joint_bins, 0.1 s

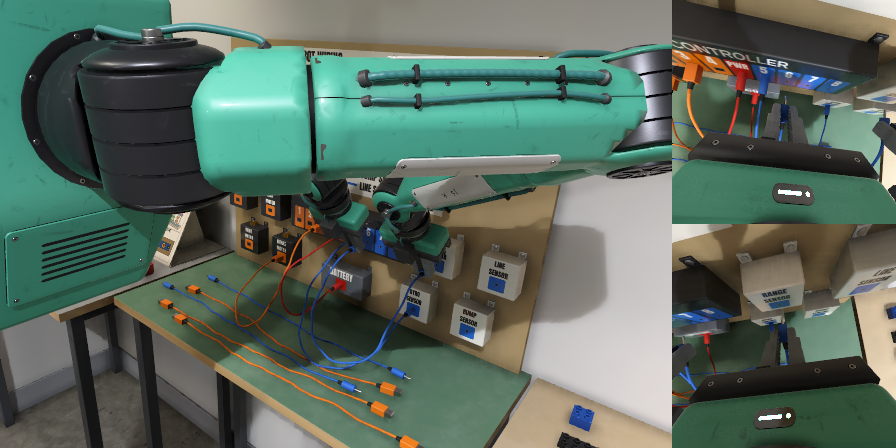R joints 96 47 -122 115 -137 57 -90, 614 -225 1001, 56 1 -83, 0 -100 -1, 11. L joints 89 7 -110 96 -131 74 -78, 615 -64 1001, 58 0 -82, 0 -100 -1, 11. Torso joints 760. Base. Camera -146 -589 1385, 75 57 -35, 62 -79 5

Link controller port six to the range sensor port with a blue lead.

128 128 128 128 128 128 128 0 128 128 128 128 128 128 128 0 128 128 128 128
